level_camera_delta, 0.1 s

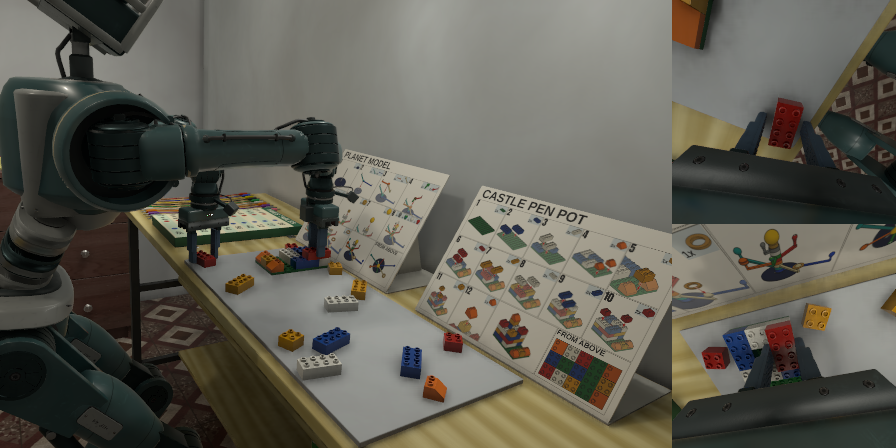R -18 386 1183, 1 100 0, 53 0 -85, 30. L -288 413 1153, 0 100 0, -69 -1 -72, 48. Base. Camera 441, 2 26 97, 100 -8 0

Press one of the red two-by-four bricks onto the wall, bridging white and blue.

R499501500500500500470 L500499500 B500500500
